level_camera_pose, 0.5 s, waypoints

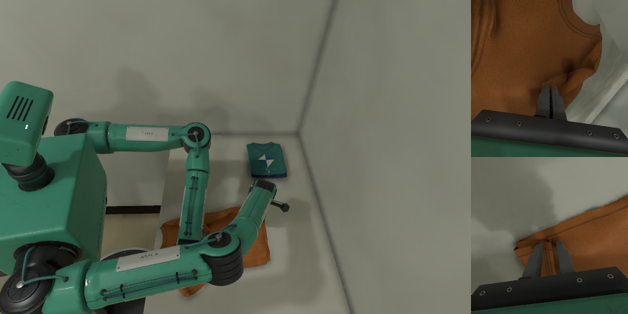R 128 995 578, -1 100 4, -16 4 -99, 24. L -132 985 479, -6 81 59, -32 -57 75, 2. Base. Camera 1018, 3 73 68, 100 -4 0
R532749395499600504484504401024 L467746370494581559468443575002 B500500500

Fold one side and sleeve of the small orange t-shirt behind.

R532750395499600505484504401024 L467746370493581559468443575006
